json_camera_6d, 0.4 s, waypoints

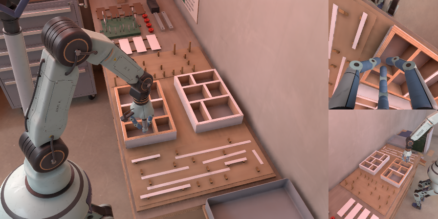R -85 72 1285, 1 71 70, -25 -68 69, 15, tips 0 -16 147, 13 8 147, -13 8 146. Base. Camera 1079, 0 -70 -72
{"arm": {"position": [-0.085, 0.072, 1.285], "rotation": [-0.968, 0.184, -0.169, -0.250, -0.681, 0.689], "gripper": 0.015, "thumb": [0.000, -0.016, 0.147], "index": [0.013, 0.008, 0.147], "middle": [-0.013, 0.008, 0.146]}, "base": [0.000, 0.000, 0.000]}

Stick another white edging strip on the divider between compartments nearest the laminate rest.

{"arm": {"position": [-0.077, 0.153, 1.254], "rotation": [-0.966, 0.191, -0.175, -0.257, -0.646, 0.719], "gripper": 0.015, "thumb": [0.000, -0.016, 0.146], "index": [0.013, 0.008, 0.147], "middle": [-0.013, 0.008, 0.147]}, "base": [0.000, 0.000, 0.000]}
